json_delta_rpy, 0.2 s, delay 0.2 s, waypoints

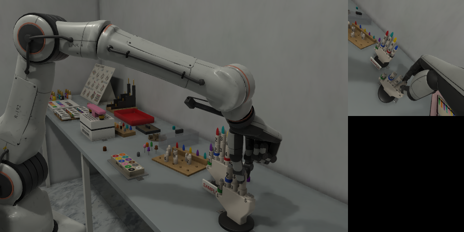R 393 -485 155, 4 0 -100, 98 -18 4, 1, tips 22 52 176, 24 84 178, 10 64 89, -14 61 79, -31 59 72. Base. Camera -328 -705 508, 82 50 -26, 53 -85 2

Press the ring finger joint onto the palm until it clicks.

{"arm": {"position": {"x": -1.9, "y": 2.2, "z": -13.4}, "rotation": {"roll": -0.3, "pitch": 0.3, "yaw": 0.0}, "grip": 0.00, "thumb": {"thumb_x": 3.0, "thumb_y": 29.0, "thumb_z": -11.0}, "index": {"index_x": 3.2, "index_y": -28.9, "index_z": -12.0}, "middle": {"middle_x": 0.0, "middle_y": 0.0, "middle_z": -1.0}, "ring": {"ring_x": -0.2, "ring_y": 0.3, "ring_z": -0.5}, "little": {"little_x": 0.8, "little_y": -0.4, "little_z": 0.4}}, "base": {"forward": -0.1, "left": 0.3, "turn_left": 0.0}}
